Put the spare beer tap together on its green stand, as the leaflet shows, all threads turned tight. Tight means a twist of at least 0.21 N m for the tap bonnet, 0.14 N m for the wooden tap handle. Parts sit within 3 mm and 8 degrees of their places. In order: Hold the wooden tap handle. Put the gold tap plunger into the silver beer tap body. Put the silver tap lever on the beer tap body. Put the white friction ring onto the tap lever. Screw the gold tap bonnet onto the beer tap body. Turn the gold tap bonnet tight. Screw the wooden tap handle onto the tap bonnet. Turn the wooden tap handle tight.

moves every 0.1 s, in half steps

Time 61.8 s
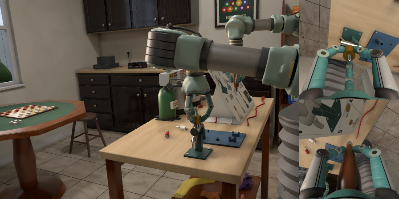C512 R595547553500600500580500441020t500483645i517509645m485509645e665491542 L537566477500600500470500595026t500520646i518489646m482490646e511502411

L501502498500644500500
L499502497500644500500
L499502497500644500500
L499502497500644500500
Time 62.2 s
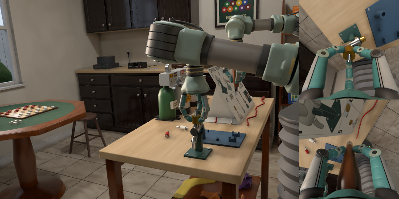C512 R595547553500600500580500441020t500483645i517509645m485509645e665491542 L537566477500600500547500589026t500520646i517489646m481490646e512499411

L502502496500644500500
L500502496500644500500
Rt501508497i484491491m510497496 L500502496500644500500
Rt501508497 L499502497500644500500
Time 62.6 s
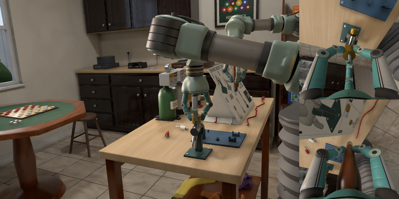C512 R595547553500600500580500441020t500483645i517509645m485509645e665491542 L537566477500600500598500520026t500521646i517489646m481490646e513496411

Rt501508496 L499502497500644500500i486511492m517506492
Rt501508496 L499502497500646500500
Rt501508496 L499502497500646500500
Rt501507496 L499502497500644500500t500490496i487509494m514506494
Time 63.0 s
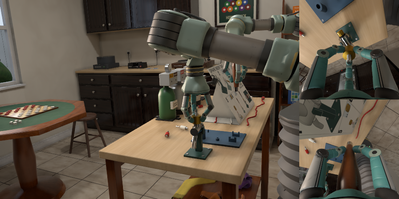C512 R595547553500600500580500441020t500483645i516509645m484509645e665491542 L537566477500600500588500452026t500521646i518490646m482490646e514493411

Rt501507496 L499502497500624500500t500496499i494504498m506503498
Rt501507496 L499502497500598500500t500501500i500499500m499500500
Rt501508497 L499502497500544500500t500502500i501499500m498499500
L499502497500490500500t500503500i502499500m497498500
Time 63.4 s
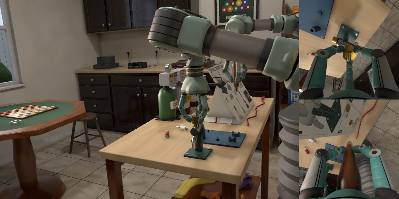C512 R595547553500600500580500441020t500482645i517509645m485509645e665491542 L537566477500600500547500412030t500523647i519488646m480489646e514492411

L501500498500436500500t500504500i503499500m497497500
L502498496500398500500t500505500i505498500m496497501
L502496496499374502500
L502498496499364502500i503498500
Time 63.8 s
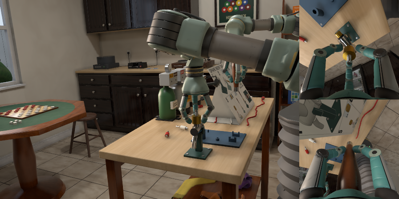C512 R595547553500600500580500441020t500483645i517509645m484509645e665491542 L537566477500600499586499449039t500528647i524487646m476487647e514493411

L502498496501360503500
L501498498502360501500
L502498496500360500500
L501498498500360500500
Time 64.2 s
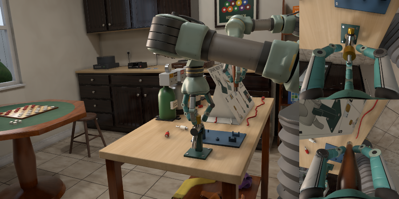C512 R595547553500600500580500441020t500483645i517509645m484509645e665491542 L537566477500600500597500523040t500528647i524486646m476486647e513495411

L501498498500358500500
L502498496500358500500
L501496498502360501500
L502496496500360500500
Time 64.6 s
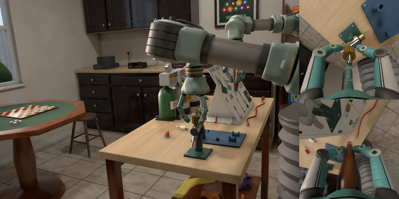C512 R595547553500600500580500441020t500483645i517509645m484509645e665491542 L537566477500600500561500580040t500528647i524486646m476486647e512498411

L501498498500360500500
L502498496500360500500
L501498498500360500500e494530504
L502498496499360502500
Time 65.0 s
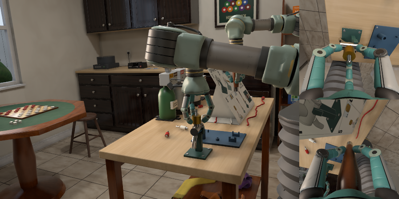C512 R595547553500600500580500441020t500483645i517509645m484509645e665491542 L537566477500600500488500599040t500528647i524486646m476486647e512501411

L502498496500360500500
L502498496500360500500
L501498498500360500500
L501498498500360500500
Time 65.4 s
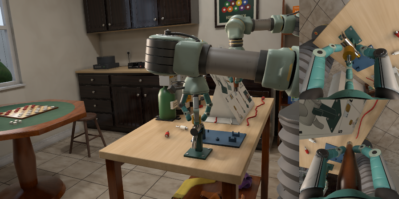C512 R595547553500600500580500441020t500483645i517509645m484509645e665491542 L537566477500600500422500562040t500528647i524486646m476486647e511506411

L501498498500358500500
L501498498499358502500
L502498496500360500500
L501498498500360500500
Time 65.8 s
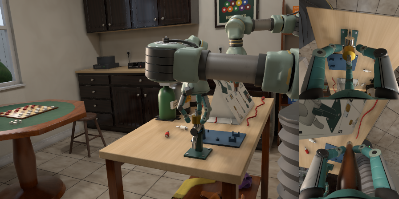C512 R595547553500600500580500441020t500483645i517509645m484509645e665491542 L537566477500600500402500479040t500528647i524486646m476486647e510510412

L502498496500360500500
L501498498500360500500
L502498496500360500500
L501498498500362500500t500498500i498501500m503501500
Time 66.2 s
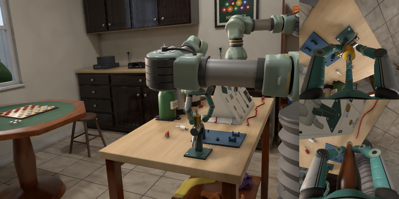C512 R595547553500600500580500441020t500483645i517509645m484509645e665491542 L537566477500600500445500417040t500528647i524486646m476486647e510515412

L501498498500378500500t500489500i491505500m505502500
L501498498500404500500m505503500
L501498498500438500500t500495500i496503500m505503500
Lt500501500i500500499m505503500
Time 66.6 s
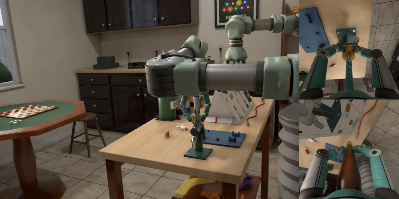C512 R595547553500600500580500441020t500483645i517509645m484509645e665491542 L537566477500600500494500400029t500522647i520489647m481489647e510519413

L501498498t500496498i495502498m503502499
Lt500490496i488505495m507505496
Lt500487495i485507494m510507494
hold
L501496498500508500500
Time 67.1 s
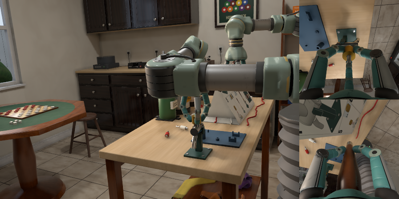C512 R595547553500600500580500441020t500483645i517509645m484509645e665491542 L537566477500600500496500400026t500520647i519489647m482489646e510519413

L501496498500530500500
L501496498500560500500m510507495
L501496498502598501500i488509495
L501496498502624501500
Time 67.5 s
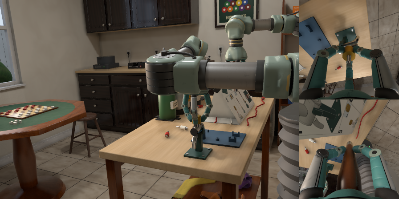C512 R595547553500600500580500441020t500483645i517509645m484509645e665491542 L537566477500600500462500408026t500520647i518489647m481490646e510517412

L501496498502642501500t500488495i487510493m513506493
L501498498500648500500i488509493m512506494
L501498498500650500500t500489496i489509494m512505495
L501496498500650500500
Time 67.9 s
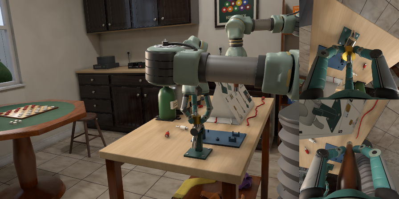C512 R595547553500600500580500441020t500483645i517509645m484509645e665491542 L537566477500600500407500464026t500520647i518489647m482490646e510512412

L501496498500650500500
L501496498500650500500
L502498496500650500500
L502498496500650500500
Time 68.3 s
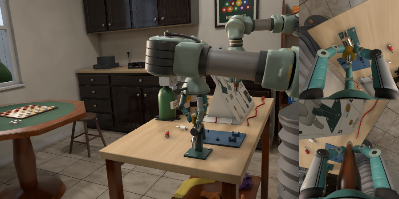C512 R595547553500600500580500441020t500483645i517509645m484509645e665491542 L537566477500600500410500544026t500520647i518489647m482489647e511506411

L502498496500650500500
L502498496500650500500
L502496496501650498500t500489495i488510494m512507494
L500496496501650498500i489510494m512506494
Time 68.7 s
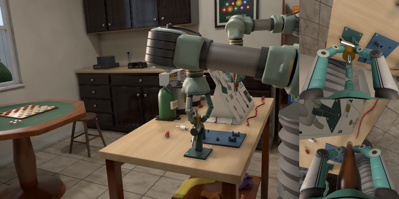C512 R595547553500600500580500441020t500483645i517509645m484509645e665491542 L537566477500600500472500596026t500520647i518489647m482490647e511502411

L500498496500650500500
L499498497500650500500t500488494i488510493m513507493
L499498497500650500500t500486494i486511492m515508492
L499496497500648500500t500485493i485512491m516508491
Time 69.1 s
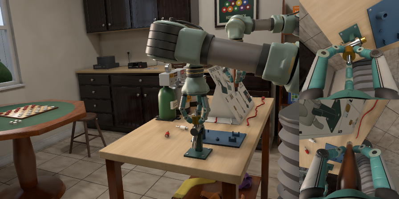C512 R595547553500600500580500441020t500483645i517509645m484509645e665491542 L537567477500600499552500585026t500520647i518490647m482490646e512498411

L499496497500648500500
L499496497500650500500
L499496497500650500500m516508492
L499496497501650498500
